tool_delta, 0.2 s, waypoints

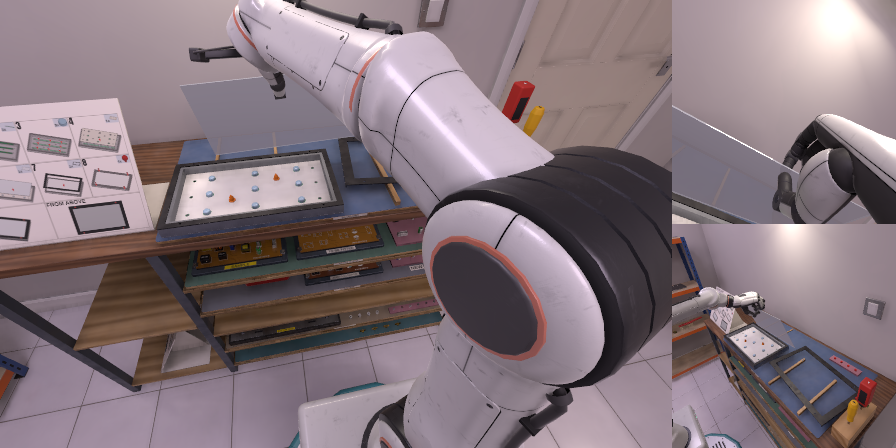R -126 267 694, -3 88 47, -5 -47 88, 0, tips 24 59 153, 26 77 156, 9 64 89, -14 61 79, -31 60 72. Base. Head -11 46. Camera 538, 0 72 70, 100 0 0

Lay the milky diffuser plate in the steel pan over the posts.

R550499499499498501500t504519489i504482488m500500500r500500500l500500500 B500500500
